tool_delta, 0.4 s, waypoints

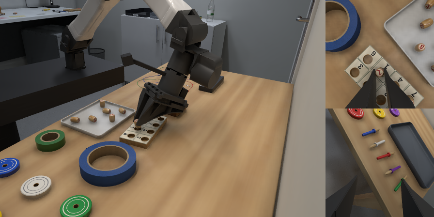R -515 270 168, 78 63 2, 36 -43 -83, 75. L -46 307 536, -38 90 -21, -49 0 87, 15. Camera 347, 2 46 89, 100 -4 0

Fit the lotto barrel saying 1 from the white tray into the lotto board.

L496502510498501499498
